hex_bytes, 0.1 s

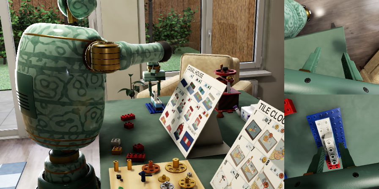R 48 476 1674, 1 100 1, -99 1 -17, 32. L -243 429 1803, -1 100 0, 30 0 95, 48. Base. Camera 560, -1 27 96, 100 4 0

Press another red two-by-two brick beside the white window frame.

80C7FD76A7FC80580EB488008008008008008008F5800800800
